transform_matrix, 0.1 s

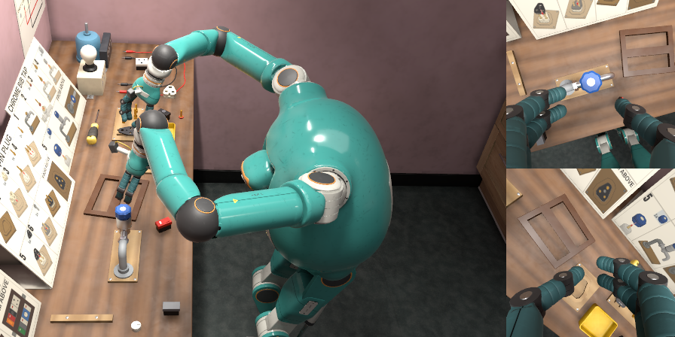R 514 -242 239, 42 5 -90, 70 -65 30, 14, tips 0 -16 145, 12 15 147, -12 15 147. L 494 76 257, 27 -9 -96, -33 -95 0, 56, tips 0 37 146, 12 -36 146, -12 -36 146. Base. Camera 362 1263 1381, -11 -74 -66, -99 8 8
right matrix: 0.569 0.704 0.425 0.514 0.762 -0.646 0.050 -0.242 0.310 0.295 -0.904 0.239; gripper: 0.014; thumb: 0.000 -0.016 0.145; index: 0.012 0.015 0.147; middle: -0.012 0.015 0.147
left matrix: 0.907 -0.327 0.265 0.494 -0.313 -0.945 -0.093 0.076 0.281 0.001 -0.960 0.257; gripper: 0.056; thumb: 0.000 0.037 0.146; index: 0.012 -0.036 0.146; middle: -0.012 -0.036 0.146
base: 0.000 0.000 0.000

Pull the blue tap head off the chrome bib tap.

right matrix: 0.569 0.704 0.425 0.514 0.762 -0.646 0.050 -0.242 0.310 0.295 -0.904 0.238; index: 0.012 0.015 0.146; middle: -0.012 0.015 0.146
left matrix: 0.907 -0.327 0.267 0.502 -0.313 -0.945 -0.094 0.073 0.283 0.001 -0.959 0.230; index: 0.012 -0.036 0.147; middle: -0.012 -0.036 0.147
